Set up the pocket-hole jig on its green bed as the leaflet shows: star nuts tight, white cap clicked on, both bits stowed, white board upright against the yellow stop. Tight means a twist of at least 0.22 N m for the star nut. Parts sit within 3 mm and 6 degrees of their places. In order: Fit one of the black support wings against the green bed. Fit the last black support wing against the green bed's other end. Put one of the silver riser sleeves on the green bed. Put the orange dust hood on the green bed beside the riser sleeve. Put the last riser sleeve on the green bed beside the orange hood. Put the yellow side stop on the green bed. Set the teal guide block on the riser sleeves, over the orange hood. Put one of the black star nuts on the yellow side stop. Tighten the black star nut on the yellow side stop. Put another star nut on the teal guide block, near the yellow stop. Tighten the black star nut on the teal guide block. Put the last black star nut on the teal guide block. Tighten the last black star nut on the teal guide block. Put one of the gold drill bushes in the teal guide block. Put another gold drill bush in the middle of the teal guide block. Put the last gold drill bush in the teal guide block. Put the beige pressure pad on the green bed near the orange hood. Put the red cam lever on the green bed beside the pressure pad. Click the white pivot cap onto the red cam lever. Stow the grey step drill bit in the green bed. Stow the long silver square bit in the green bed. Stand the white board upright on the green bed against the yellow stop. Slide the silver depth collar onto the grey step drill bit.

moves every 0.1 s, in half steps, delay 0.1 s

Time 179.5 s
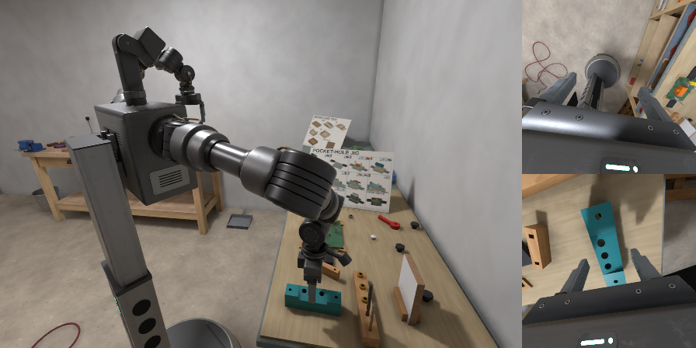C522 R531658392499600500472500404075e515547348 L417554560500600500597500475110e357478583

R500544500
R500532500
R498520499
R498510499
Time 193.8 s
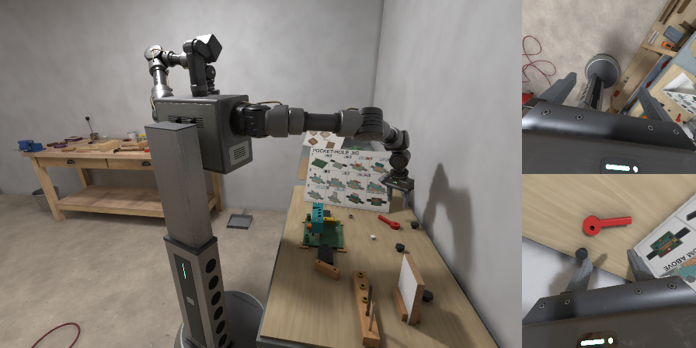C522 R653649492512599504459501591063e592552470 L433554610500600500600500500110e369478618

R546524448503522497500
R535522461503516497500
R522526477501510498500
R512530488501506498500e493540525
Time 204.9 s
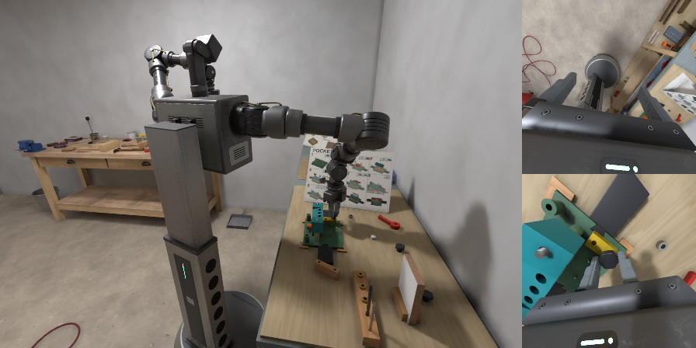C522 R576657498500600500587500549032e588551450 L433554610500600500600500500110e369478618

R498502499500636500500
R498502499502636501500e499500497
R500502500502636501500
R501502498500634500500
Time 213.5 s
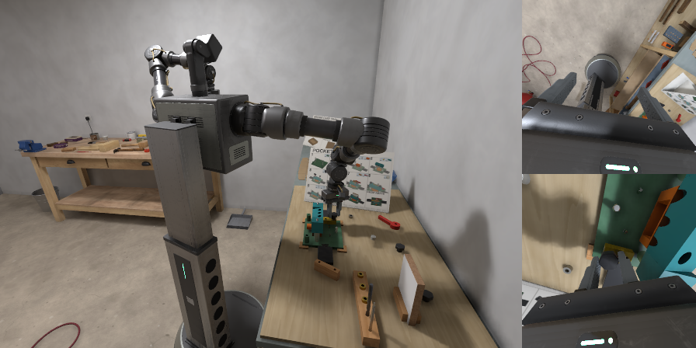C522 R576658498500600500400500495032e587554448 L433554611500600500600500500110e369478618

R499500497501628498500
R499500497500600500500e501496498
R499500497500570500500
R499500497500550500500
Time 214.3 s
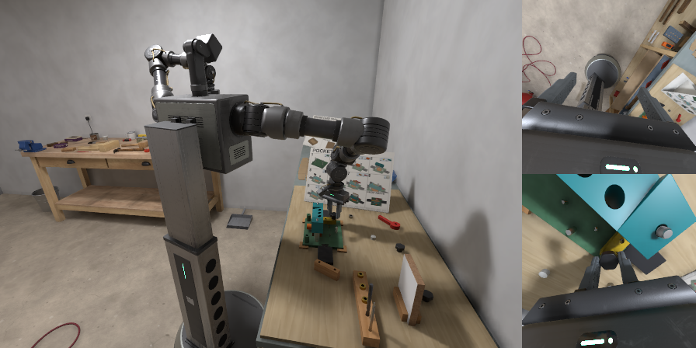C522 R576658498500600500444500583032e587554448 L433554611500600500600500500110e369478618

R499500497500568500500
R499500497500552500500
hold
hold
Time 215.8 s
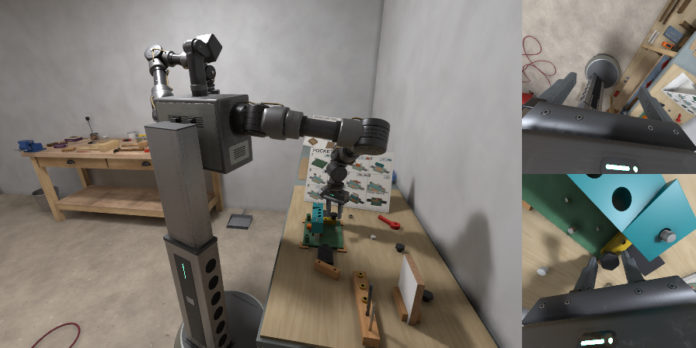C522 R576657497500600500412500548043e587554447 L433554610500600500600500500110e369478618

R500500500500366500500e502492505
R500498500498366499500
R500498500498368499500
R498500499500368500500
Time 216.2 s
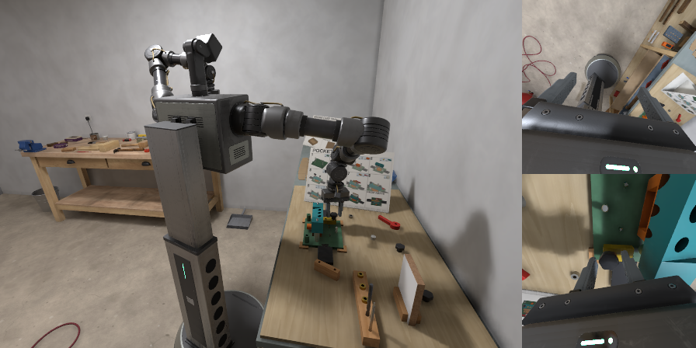C522 R576657498500600500407500464043e587553448 L433554610500600500600500500110e369478618

R500500500500368500500
R500500500500366500500
R500500500501366498500
R500500500500368500500e502494505
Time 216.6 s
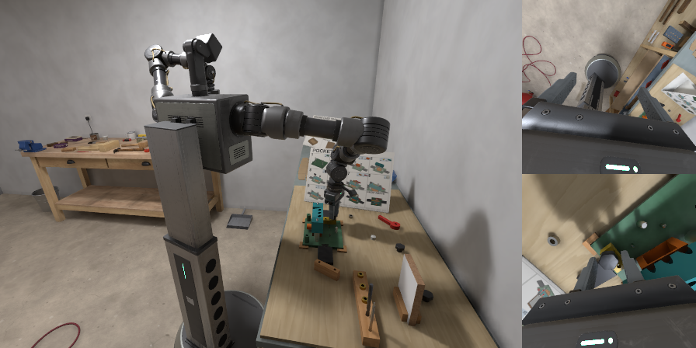C522 R576657497500600500457500410043e587554448 L433554610500600500600500500110e369478618

R500500500500366500500
R500498500500368500500
R500500500500368500500
R500500500501368498500
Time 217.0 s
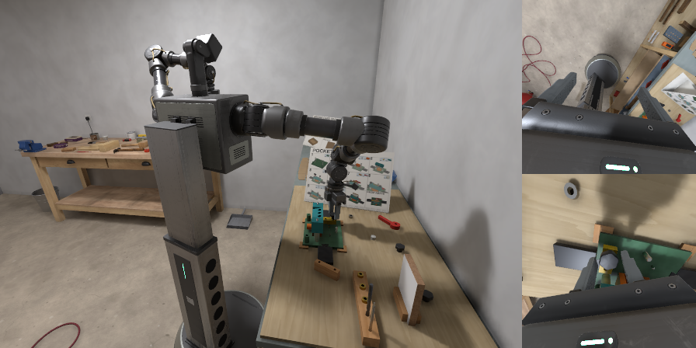C522 R576657498500600500540500409043e588553448 L433554611500600500600500500110e369478618

R500500500501368498500
R498500499500368500500
R500500500498368499500e503496503
R500500500498366499500
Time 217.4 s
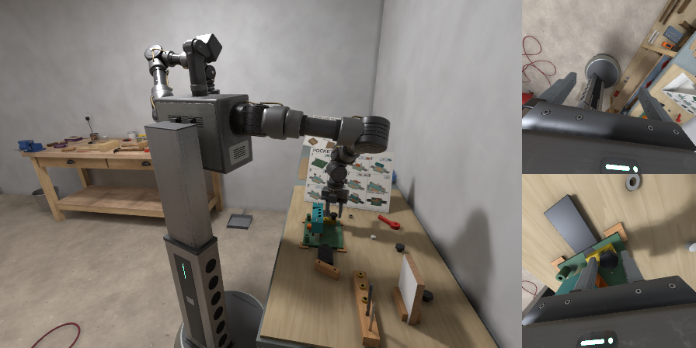C522 R576657497500600500596500471043e588553448 L433554610500600500600500500110e369478618

R500500500500368500500
R500500500500370500500e501496503
R500500500500384500500
R500498500500404500460
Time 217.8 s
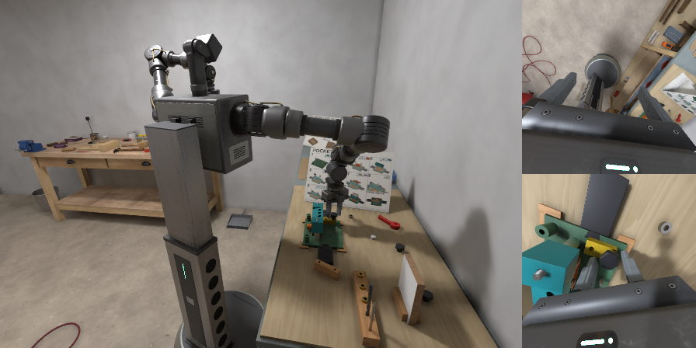C522 R576657498500600500580500560043e588552449 L433554610500600500600500500110e369478618

R498500499500444500460
R500500500500482500460
R498500499500528500490
R498500499500564500490
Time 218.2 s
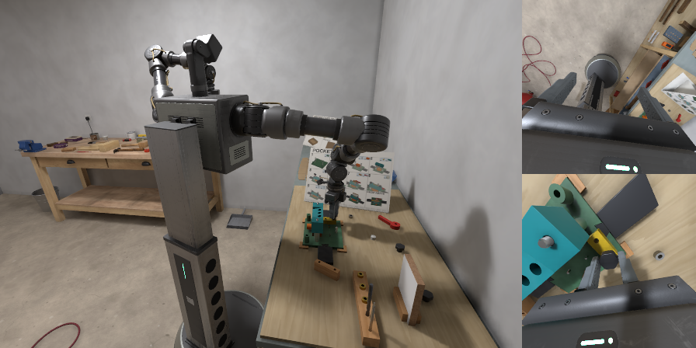C522 R576657498500600500564500577032e588552449 L433554611500600500600500500110e369478618

R498500499500598500490
R498500499500618500500e501498503
R498500499502630501500
R500500500502632501500
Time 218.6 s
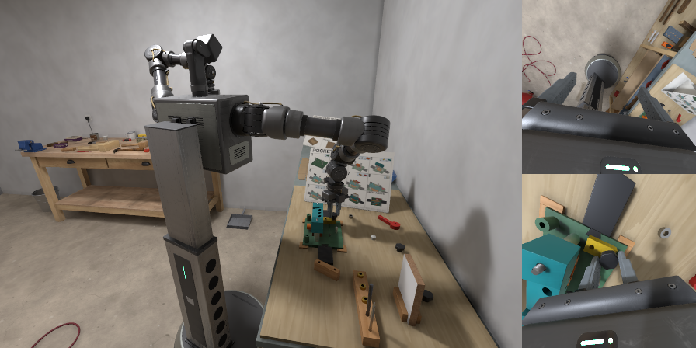C522 R576657498500600500599500513032e588552449 L433554611500600500600500500110e369478618

R500500500500634500500
R500500500500632500500
R500500500500632500500
R500500500502632501500e500496500
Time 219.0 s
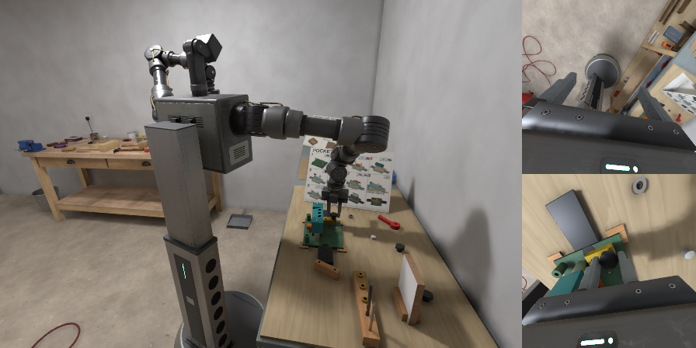C522 R576657498500600500581500442032e588553448 L433554610500600500600500500110e369478618

R500500500502634501500
R500500500502632501500
R500500500502632501500
R500500500502632501500
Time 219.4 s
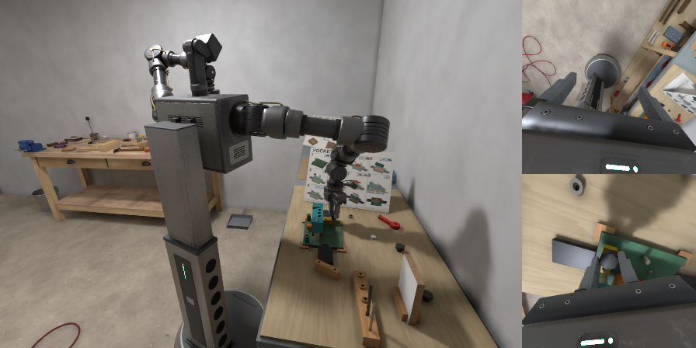C522 R576657498501600500508500400032e588553449 L432554611500600500600500500110e369478618

R500500500502632501500
R501500498502634501500
R501500498503632499500
R501500498501632498500e501496498
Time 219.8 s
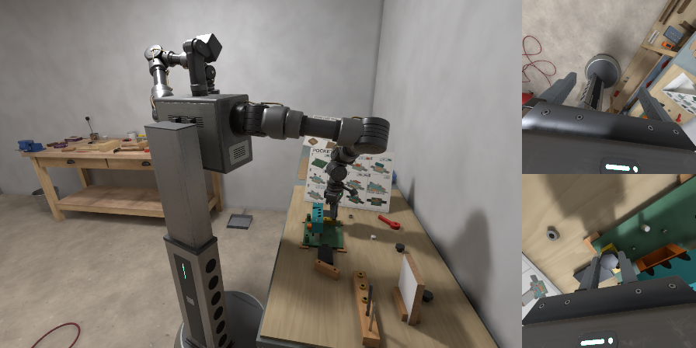C522 R576657498500600500430500429032e587554448 L433554611500600500600500500110e369478618

R501500498501632498500
R501500498501632498500
R499500497501632498500
R499500497501634498500
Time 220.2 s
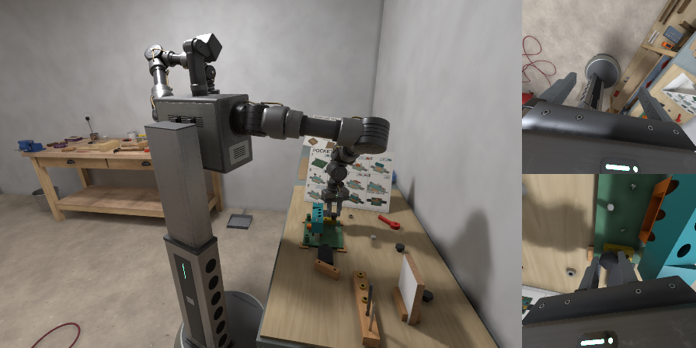C522 R576657498500600500401500517032e587554448 L433554611500600500600500500110e369478618

R499500497500632500500
R499500497500628500500e500500504
R499500497500614500500
R498500499500594500500
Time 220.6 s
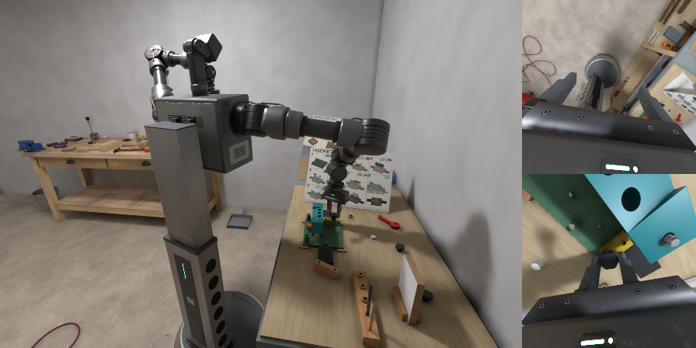C522 R576658498500600500439500579032e587554447 L433554611500600500600500500110e369478618

R498500499500560500500
hold
hold
hold
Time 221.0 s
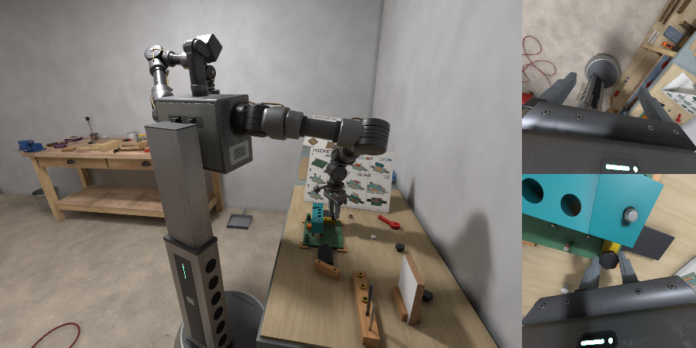C522 R576658498501600500470500595032e587554447 L433554610500600500600500500110e369478618

R498500499500468500511
R498500499500434500500
R500500500500400500500
R500500500500382500500
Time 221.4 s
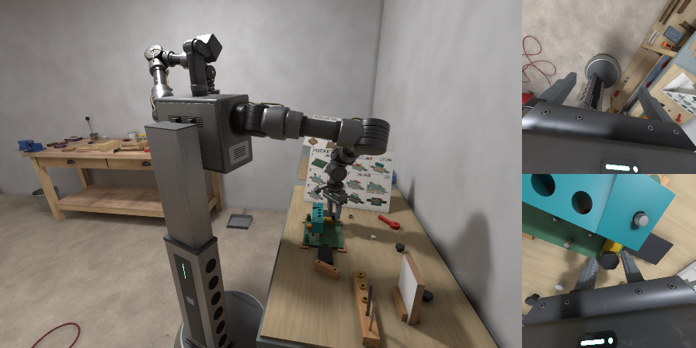C522 R576658497500600500446500584043e587555447 L433554610500600500600500500110e369478618

R502500501500370500500e502494505
R500500500498368499500
R501498503498366499500
R498500499498368499500
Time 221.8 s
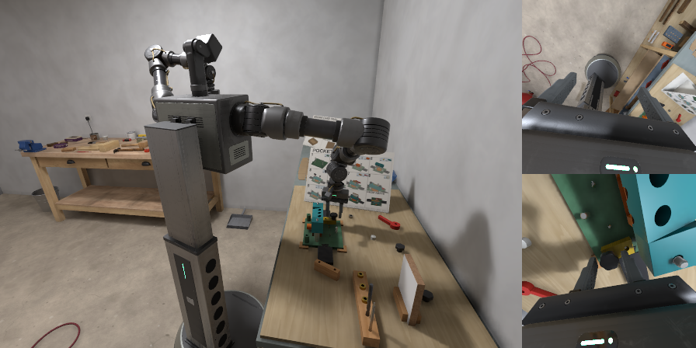C522 R576658497500600500400500507043e587554448 L433554610500600500600500500110e369478618

R500500500500368500500
R498500499500370500500
R500500500500368500500e502494501
R500500500500366500500
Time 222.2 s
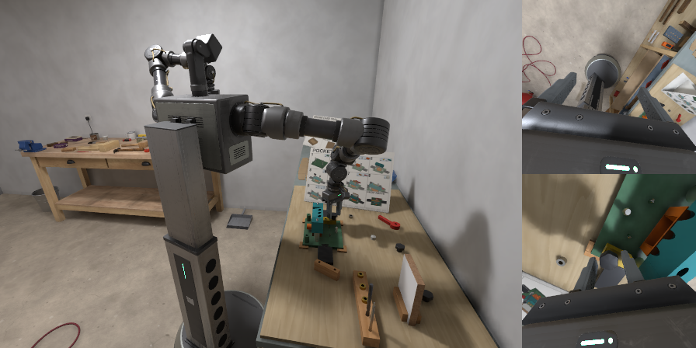C522 R576658497500600500423500437043e587554448 L433554610500600500600500500110e369478618

R500500500500368500500
R500500500500368500500
R500500500500368500500
R500500500501368498500e501496503
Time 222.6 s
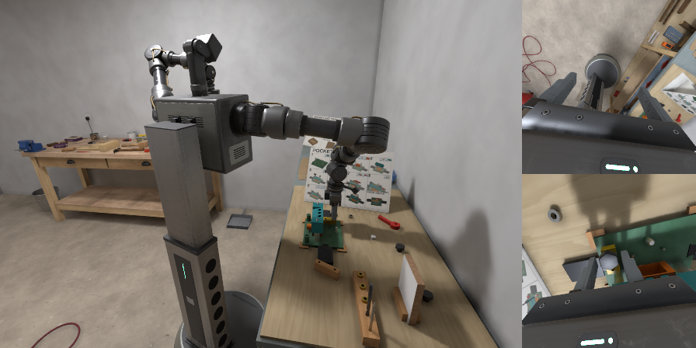C522 R576658498500600500509500400043e587554448 L433554611500600500600500500110e369478618

R500498500501368498500
R500498500500368500500
R500498500498366499500
R500500500498368499500
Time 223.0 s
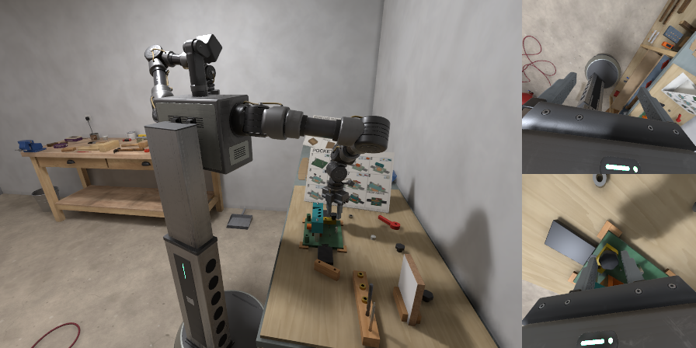C522 R576657498500600500575500434043e588553448 L433554610500600500600500500110e369478618

R500500500500368500500e501496503
R500500500500368500500
R500500500500368500500
R498500499500370500500
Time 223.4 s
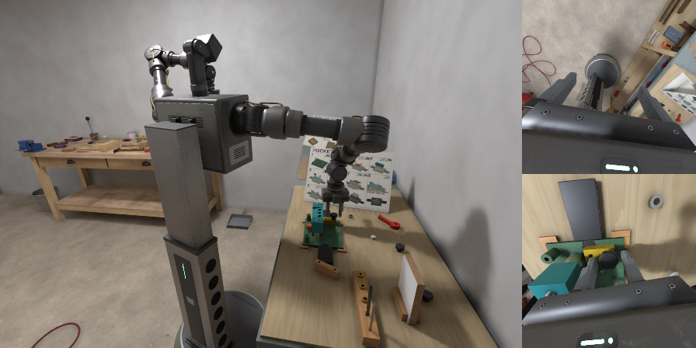C522 R576658498500600500599500513043e588553449 L433554610500600500600500500110e369478618

R500500500500384500500
R500500500500406500460e502494501
R500500500500444500460
R500500500500482500460
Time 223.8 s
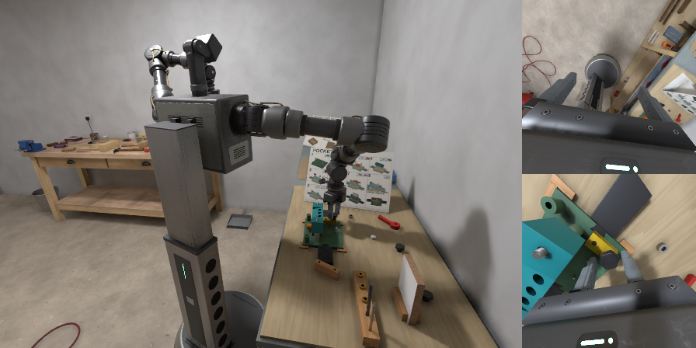C522 R576658498500600500564499577034e588552449 L433554610500600500600500500110e369478618

R498500499500528500466
R498500499500564500500
R498500499500598500500
R500500500500618500500
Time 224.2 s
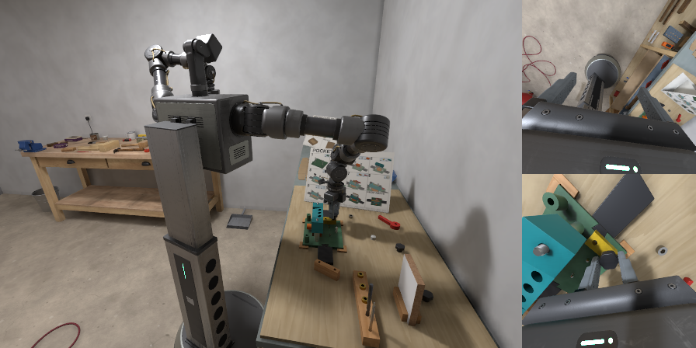C522 R576658498500600500586500551032e588552449 L433554610500600500600500500110e369478618

R500500500500628500500
R500500500500632500500e501500498
R500500500502632501500
R500500500502632501500
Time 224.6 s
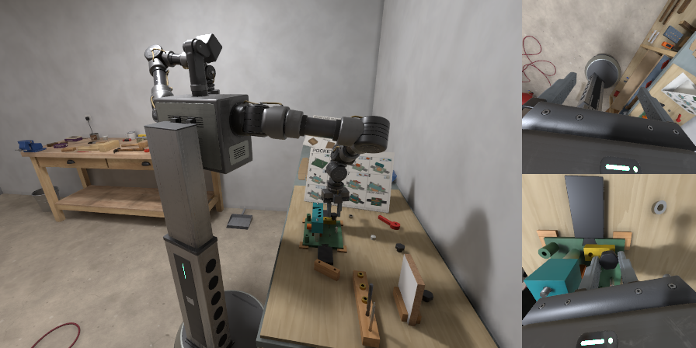C522 R576658498500600500595500470032e588553449 L432554610500600500600500500110e369478618

R500500500502632501500e500496500
R500500500500632500500
R500500500500634500500
R500500500502634501500
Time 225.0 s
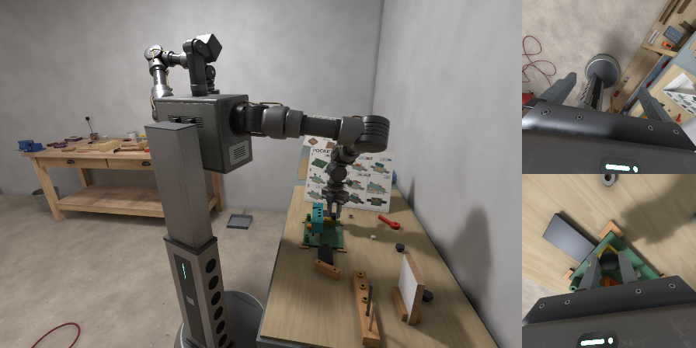C522 R576658498501600500549500413032e588553449 L432554610500600500600500500110e369478618

R500500500502632501500
R500500500502634501500
R500500500502632501500
R500500500502632501500
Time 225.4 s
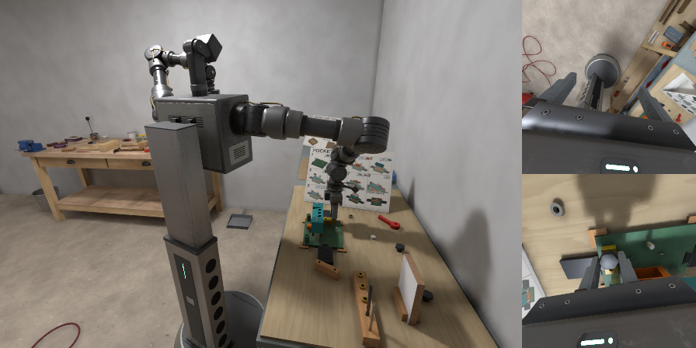C522 R576658498500600500456500410032e587554448 L433554611500600500600500500110e369478618

R500500500503632499500e499498497
R500500500503634499500
R500500500501634498500
R500500500501634498500
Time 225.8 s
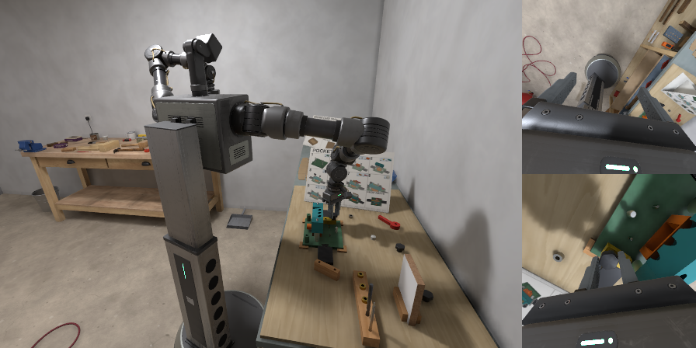C522 R576658498500600500407500464032e587554448 L433554611500600500600500500110e369478618

R500500500501632498500
R500500500501632498500
R500500500501632498500e500500500
R500500500501630498500
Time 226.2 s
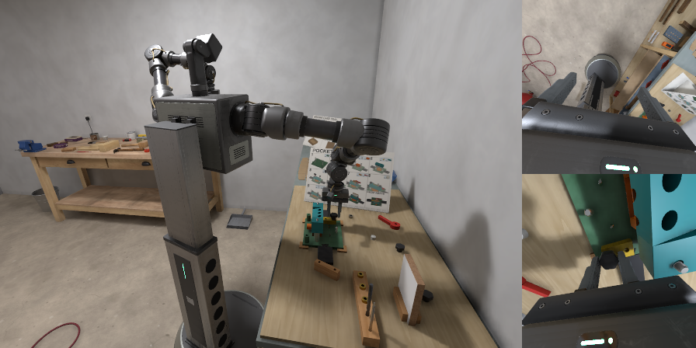C522 R576658498500600500418500557032e587555448 L433554610500600500600500500110e369478618

R500500500501616498500
R498500499500596500500
R498500499500558500500
hold
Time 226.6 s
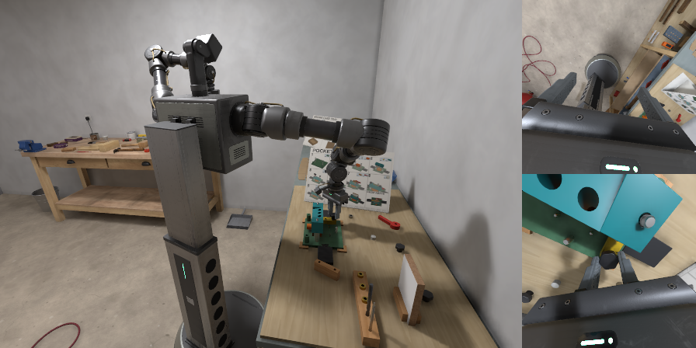C522 R576658498500600500465500594032e587555447 L433554610500600500600500500110e369478618

hold
hold
R498500499500468500511
R498500499500434500500
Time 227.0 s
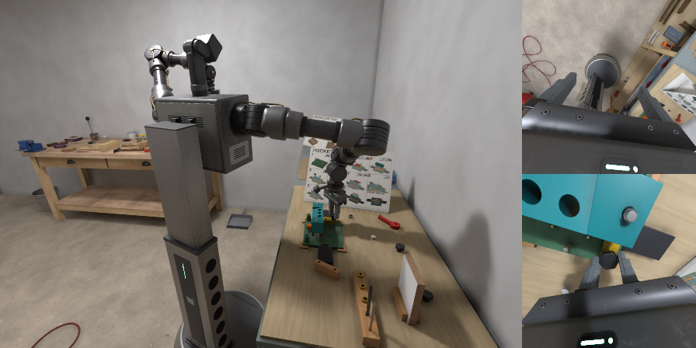C522 R576658498500600500465500594036e587555447 L433554610500600500600500500110e369478618

R500500500500400500500e502494505
R502500501500382500500
R502498501500372500500
R500500500500368500500
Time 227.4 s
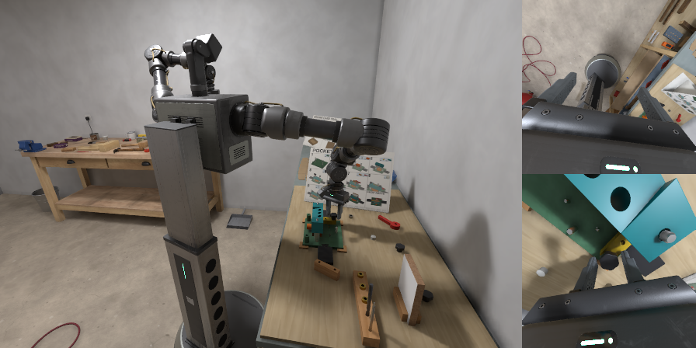C522 R576658498500600500412500548043e587554448 L433554610500600500600500500110e369478618

R500500500501368498500
R500500500501368498500
R500498500498368499500e503496503
R500500500498368499500
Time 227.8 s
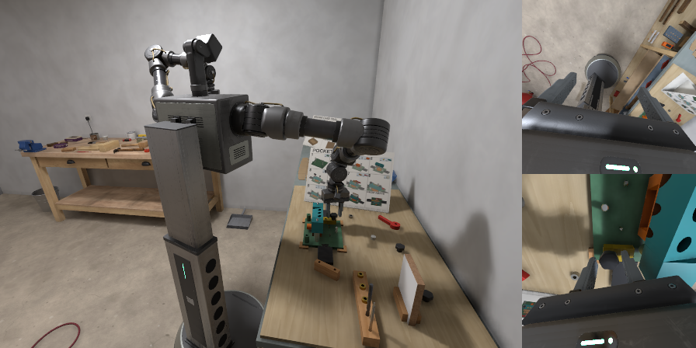C522 R576658498500600501403500475043e587554447 L433554610500600500600500500110e369478618

R500500500498366499500
R500500500500368500500e502494501
R500500500500368500500
R500500500500366500500
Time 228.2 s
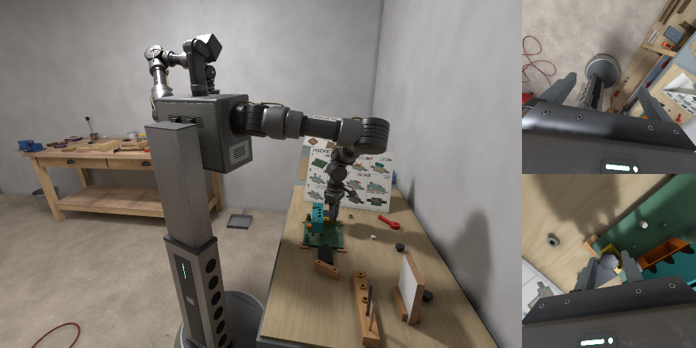C522 R576658498500600500456500410043e587553448 L433554611500600500600500500110e369478618

R498500499500366500500
R500500500501368498500
R500500500501368498500e501494503
R500500500500370500500
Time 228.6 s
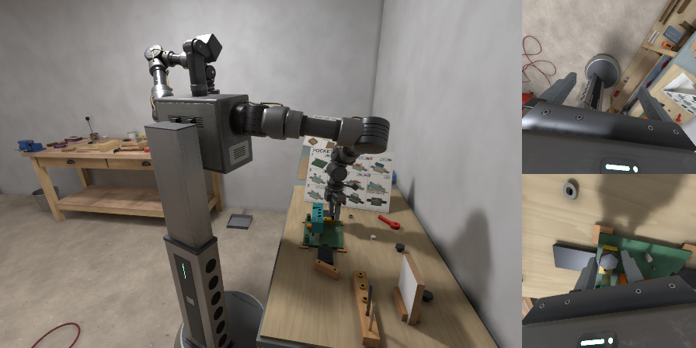C522 R576658497500600500549500413043e587553448 L433554610500600500600500500110e369478618

R499498502500368500500
R500498500500368500500
R498500499500368500500
R500500500498368499500
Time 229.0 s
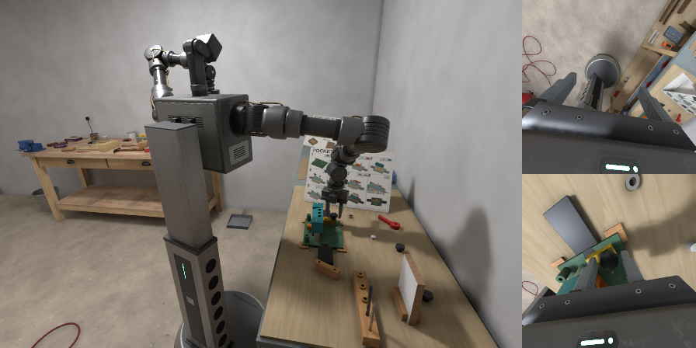C522 R576658498500600500598500481043e588553449 L433554611500600500600500500110e369478618

R500500500501368498500e501494507
R500500500501370498500
R500500500500384500500
R500500500498406499460
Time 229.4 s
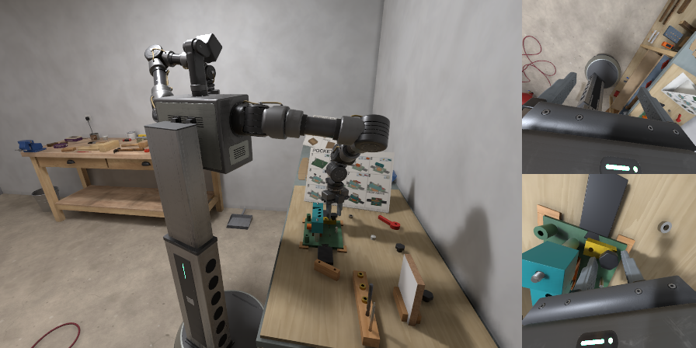C522 R576658498501600501585499552043e588552449 L433554610500600500600500500110e369478618

R500498500500444500460
R500500500500482500460
R500500500500528500490
R500500500500566500490
